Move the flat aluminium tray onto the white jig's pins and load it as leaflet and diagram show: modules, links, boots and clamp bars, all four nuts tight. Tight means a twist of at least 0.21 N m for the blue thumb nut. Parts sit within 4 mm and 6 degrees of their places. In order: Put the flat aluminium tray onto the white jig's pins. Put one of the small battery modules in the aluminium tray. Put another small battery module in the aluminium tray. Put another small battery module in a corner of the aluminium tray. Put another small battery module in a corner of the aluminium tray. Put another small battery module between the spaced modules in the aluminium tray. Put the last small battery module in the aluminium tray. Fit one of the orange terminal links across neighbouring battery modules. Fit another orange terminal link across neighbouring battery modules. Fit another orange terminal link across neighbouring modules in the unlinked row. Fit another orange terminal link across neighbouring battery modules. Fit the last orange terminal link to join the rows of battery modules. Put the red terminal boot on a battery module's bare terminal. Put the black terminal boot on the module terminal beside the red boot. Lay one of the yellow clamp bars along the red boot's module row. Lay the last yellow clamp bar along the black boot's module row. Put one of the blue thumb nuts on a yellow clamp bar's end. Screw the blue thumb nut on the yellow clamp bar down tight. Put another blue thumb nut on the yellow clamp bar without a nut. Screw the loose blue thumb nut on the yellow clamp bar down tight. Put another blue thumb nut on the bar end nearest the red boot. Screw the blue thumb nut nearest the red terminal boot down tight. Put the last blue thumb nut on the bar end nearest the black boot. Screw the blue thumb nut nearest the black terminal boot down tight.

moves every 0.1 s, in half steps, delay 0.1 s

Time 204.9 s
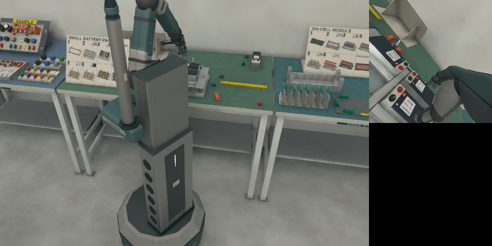C539 R493730695516599497519500598070t515504624i521589625m504589625e458617608

hold
hold
B505500501
B514500505
B524500510
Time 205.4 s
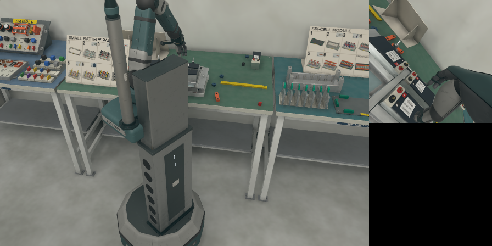C539 R492729696516599497519500598070t515504624i521589625m504589625e457617609

B533500514
B542501517
B549501520
R496500501 B555501522
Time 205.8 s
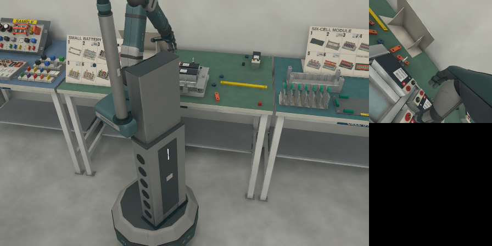C539 R471730711516599498513500599070t515504624i521589625m504589625e441617622

B561501524
B565502526
B567502527
B568502526
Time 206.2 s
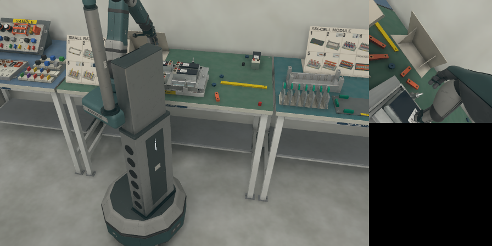C539 R443730728516599499506500600070t515504624i521589625m504589625e423617635

B567502526
B565502526
B562501524
B557501521
